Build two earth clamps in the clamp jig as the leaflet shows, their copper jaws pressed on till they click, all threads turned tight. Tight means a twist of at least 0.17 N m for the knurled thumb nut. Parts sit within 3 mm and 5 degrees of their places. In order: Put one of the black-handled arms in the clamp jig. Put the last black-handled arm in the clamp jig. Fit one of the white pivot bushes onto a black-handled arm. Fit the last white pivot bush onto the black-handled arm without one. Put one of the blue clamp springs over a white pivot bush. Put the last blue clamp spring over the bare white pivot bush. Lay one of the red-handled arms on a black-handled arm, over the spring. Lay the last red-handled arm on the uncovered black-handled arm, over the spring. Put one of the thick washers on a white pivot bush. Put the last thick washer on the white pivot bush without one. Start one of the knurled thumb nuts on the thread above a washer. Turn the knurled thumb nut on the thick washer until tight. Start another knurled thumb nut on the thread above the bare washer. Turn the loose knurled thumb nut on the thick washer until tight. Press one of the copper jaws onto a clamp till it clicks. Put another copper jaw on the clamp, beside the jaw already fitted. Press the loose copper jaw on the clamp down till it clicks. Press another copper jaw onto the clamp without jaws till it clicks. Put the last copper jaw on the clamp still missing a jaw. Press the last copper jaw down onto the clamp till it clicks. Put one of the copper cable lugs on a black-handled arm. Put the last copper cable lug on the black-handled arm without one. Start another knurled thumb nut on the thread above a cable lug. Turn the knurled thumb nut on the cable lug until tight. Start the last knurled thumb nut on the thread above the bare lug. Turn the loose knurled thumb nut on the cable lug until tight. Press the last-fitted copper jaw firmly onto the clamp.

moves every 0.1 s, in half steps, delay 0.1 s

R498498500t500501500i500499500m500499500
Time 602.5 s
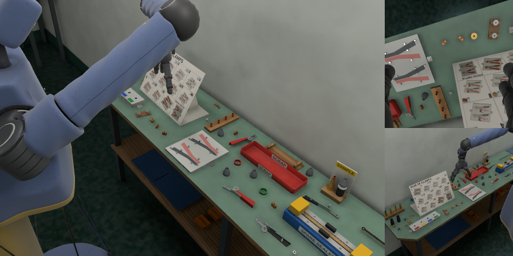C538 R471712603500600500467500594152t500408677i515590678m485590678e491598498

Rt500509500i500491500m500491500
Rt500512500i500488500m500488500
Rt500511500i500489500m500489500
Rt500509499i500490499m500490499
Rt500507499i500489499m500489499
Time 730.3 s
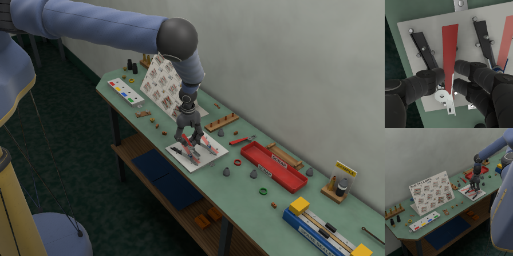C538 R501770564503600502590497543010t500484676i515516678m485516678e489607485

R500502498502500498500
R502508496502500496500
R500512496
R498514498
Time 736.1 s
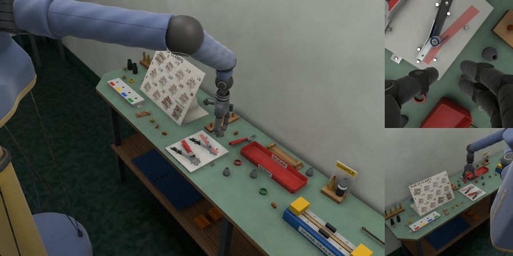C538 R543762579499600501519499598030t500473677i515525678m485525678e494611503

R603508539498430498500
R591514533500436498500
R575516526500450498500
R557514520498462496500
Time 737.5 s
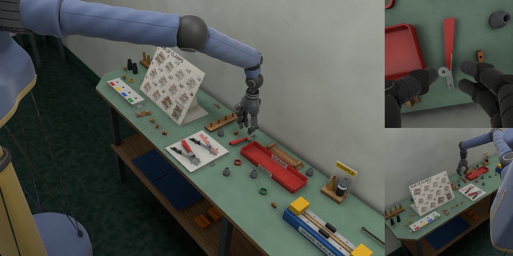C538 R570768589499600500458500591030t500473677i515525678m485525678e498621529

hold
hold
R494506496
R490518494
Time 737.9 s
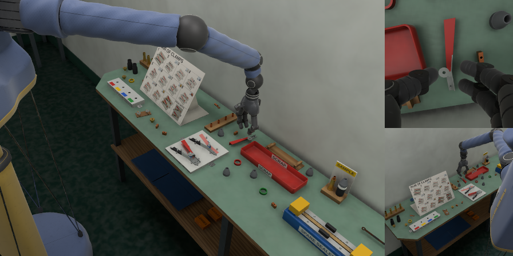C538 R570768589499600500458500591030t500473677i515525678m485525678e498621529

R484536495
R482548495500500498500
R486548492
R492538494e499524536
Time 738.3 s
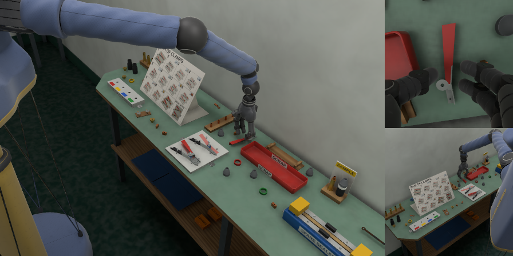C538 R567779588500600500458500591030t500473677i515525678m485525678e497625531

R494526498
R496514500
R498508496
R498502498
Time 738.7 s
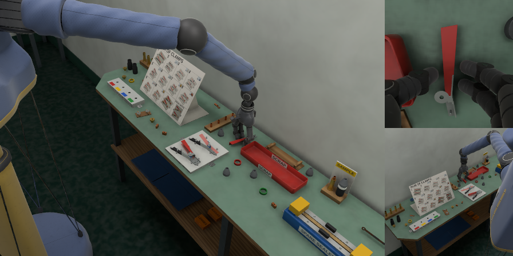C538 R567784587500600500458500591030t500473677i515525678m485525678e497626534

hold
hold
R498496500
R498494500500498500500
R498490500i500501500
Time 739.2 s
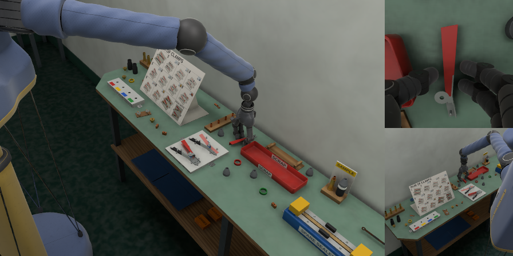C538 R567784588500600500458500591030t500473677i515525678m485525678e497627534

R498488500
hold
R496492498
Rt500504500i500496500m500496500
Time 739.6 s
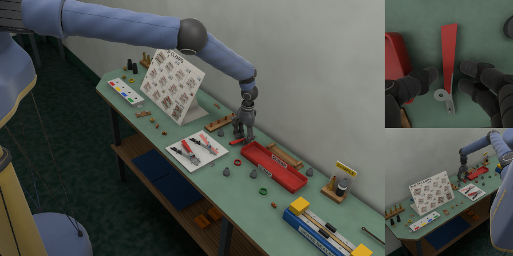C538 R567783588500600500458500591030t500473677i515526678m485525678e497626534

Rt500505500i500495500m500495500
Rt500505500i500495500
Rt500505500i500495500m500495500
Rt500505500i500495500m500495500
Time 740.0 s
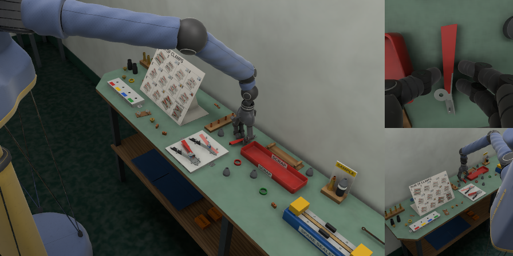C538 R567783588500600500458500591022t500478677i515522678m485521678e497626534

Rt500505500i500495500m500495500
Rt500505500i500495500m500495500
Rt500505500i500495500m500495500
Rt500502499i500499499m500499499
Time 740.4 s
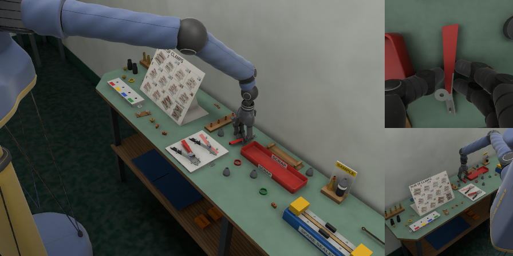C538 R567783588500600500458500591011t500483677i515517678m485516678e497626534

Rt500504498i500497499m500497499
Rt500507496i500495497m500495497
Rt500508497i500494498m500494498
Rt500508497i500493498m500494498
hold
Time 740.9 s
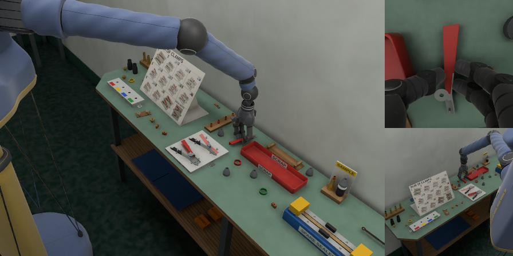C538 R567783588500600500458500591010t500484676i515516678m485516678e497626534

hold
R498488498
R496476498
R494456498500504500500
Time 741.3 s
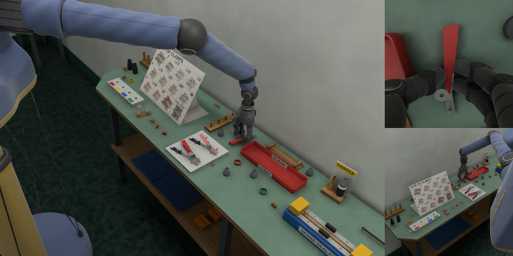C538 R567781588500600500458500591010t500484676i515516678m485516678e498625532

R488440496500510500500
R468444495500530500500
R448460490500550498500
R432470488502566498500
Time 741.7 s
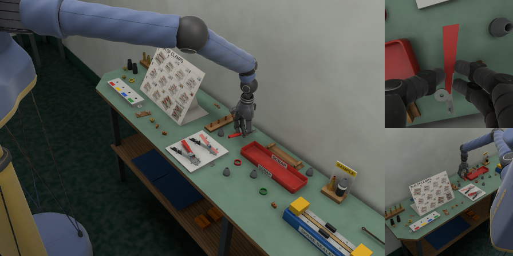C538 R564772587500600500468500595010t500484676i515516678m485516678e498620525

R424476487502576500500
R420480487502580502500
R420480489502580502500
R422480487502578500500
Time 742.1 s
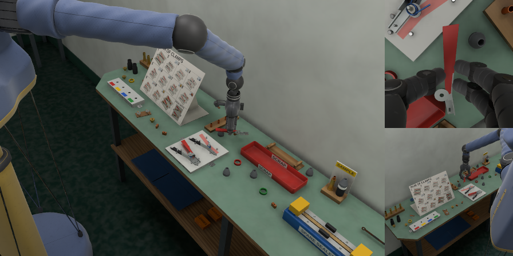C538 R546766585502600500530499595010t500484676i515516678m485516678e496613509

R422480487502578500500
R428480488502574502500
R436484490502566502500
R450506490502550502500
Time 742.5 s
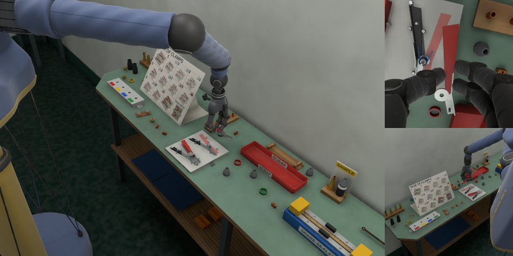C538 R532763582503600500573498568010t500484676i515516678m485516678e494610502

R466530493502534502500
R482534497502518500500
R492526498
R496510498
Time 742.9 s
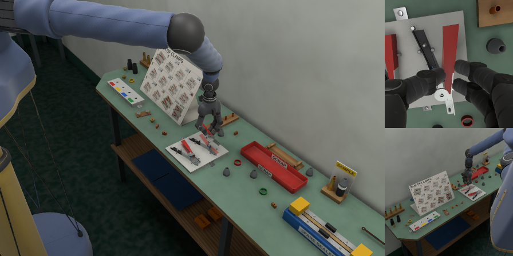C538 R524768581502600501589497545010t500484676i515516678m485516678e494610502

Re500512506
R498494498
hold
hold
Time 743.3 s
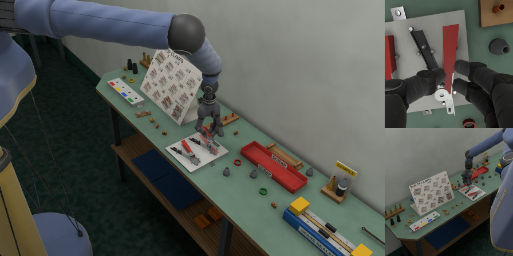C538 R524770581502600501589497545010t500484676i515516678m485516678e494610502

hold
hold
R498496500
R498496500
hold
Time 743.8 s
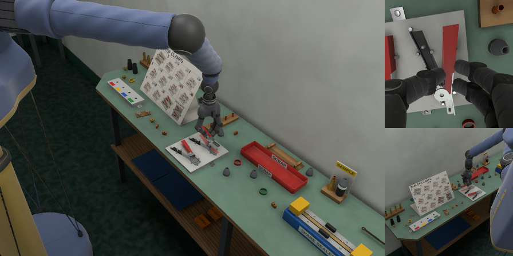C538 R524770581502600501589497545010t500484676i515516678m485516678e494610503

hold
R496502498
R496510496502502498500
R496514496
R496512496
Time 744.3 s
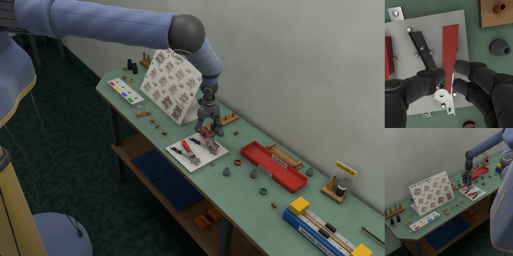C538 R524773581503600502590496544010t500484676i515516678m485516678e495611503

R498508498
R498506500
hold
R496498498
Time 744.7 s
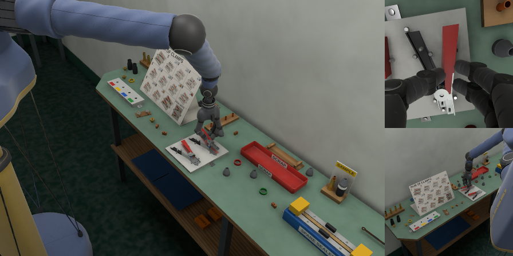C538 R524775581503600502590496544010t500484676i515516678m485516678e495612505

R498498498
hold
hold
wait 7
R496496498502500500500t500507498i500493497m500494498
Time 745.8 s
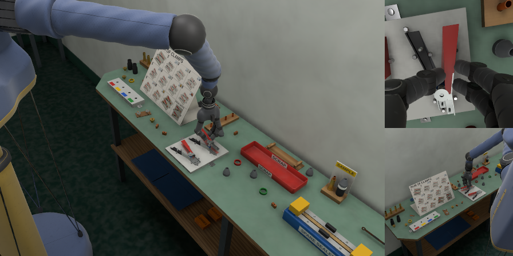C538 R524775581503600502590496544010t500484676i515516678m485516678e495612505

R496498498
R496502498
R498508498
R498510498
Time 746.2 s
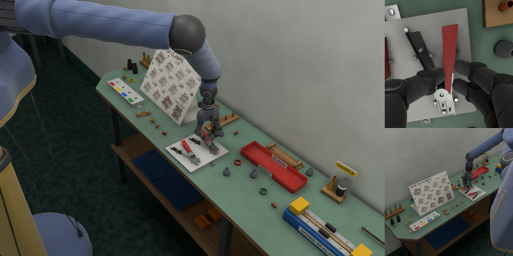C538 R524777581503600503590496544010t500484677i515516678m485516678e495612505

R498510498
R498508498
R498504498
R498502498
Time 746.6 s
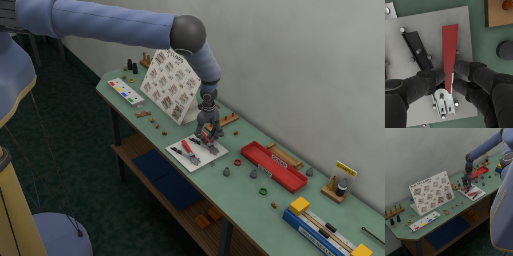C538 R524779581503600503590496544010t500484677i515516678m485516678e495613507

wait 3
Rt500504499i500497499m500497499
Rt500499500i500499500m500499500
Rt500498500i500501500m500502500
Rt500497500i500503500m500503500
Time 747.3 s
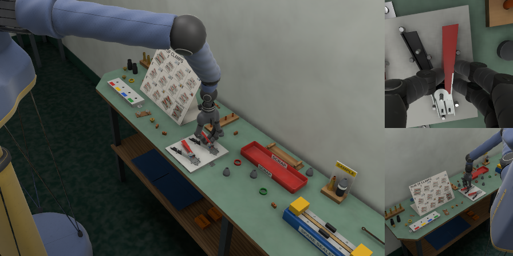C538 R524780581503600503590496544011t500482677i515516678m485516678e495613507

Rt500497500i500504500m500504500
Rt500494500i500506500m500506500
Ri500504500m500504500
hold
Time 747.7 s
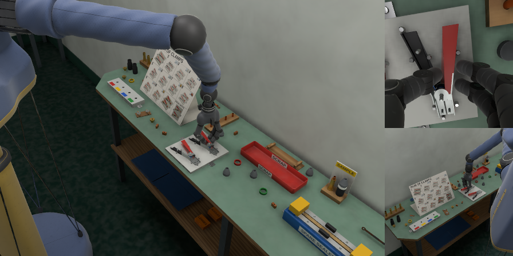C538 R524780581503600503590496544022t500477677i515522678m485522678e495613507

hold
hold
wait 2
R496488498
R496474498t500500499
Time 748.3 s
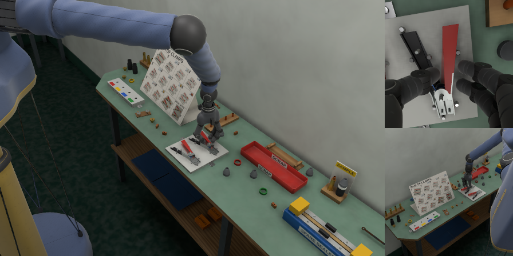C538 R523779581503600503590496544024t500475677i515522678m485522678e495613507

R498454498
R498436498
R498430500
R498432500
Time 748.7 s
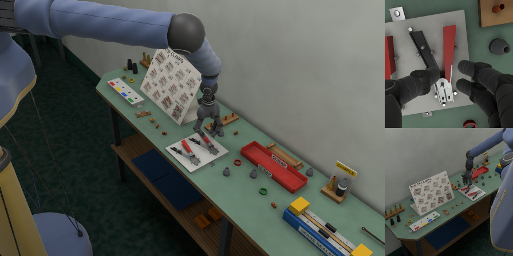C538 R523767581503600503590496544024t500476676i515522678m485522678e494608499

R498450500e495502476
R498470498
R498486500
R498494498
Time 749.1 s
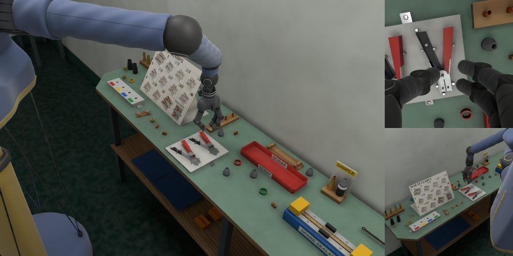C538 R523760581503600503590496544024t500476676i515522678m485522678e492608495

hold
hold
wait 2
R498496496
hold
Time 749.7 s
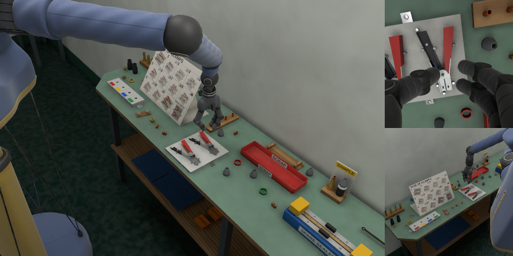C538 R524760581503600503590496544024t500476676i515522678m485522678e492608495

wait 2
Rt500497502i500504501m500504501
Rt500481506i500520505m500520505
Rt500457507i500538505m500544506
Rt500446501i500556500m500553501
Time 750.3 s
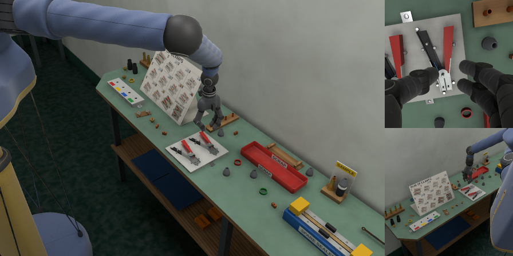C538 R524760581503600503590496544045t500465680i515533682m485533682e492608495

Rt500454495i500550495m500549495
Rt500472494i500533494m500530493
Rt500484495
hold
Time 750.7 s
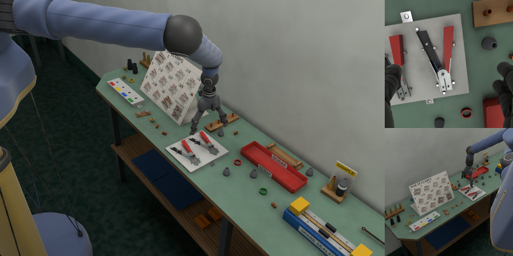C538 R524760581503600503590496544149t500414679i515586680m485585680e492608495

hold
R488496500500496500500t500508500i500492500m500492500
R476498503500492500500t500513500i500489500m500488500
R458498507498486500500t500512500i500489500m500488500
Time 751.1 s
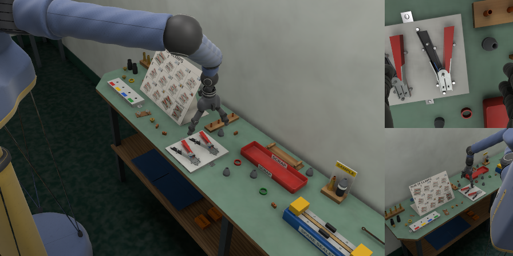C538 R522760581503600503589496546151t500412677i515585679m485585678e492608495

R438500512498478500500t500509499i500490499m500489499
R418502515498468500500t500507500i500490500m500489500
R401504519498462500500t500506500i500489500m500488500
R387504522498456500500t500506500i500489500m500488500
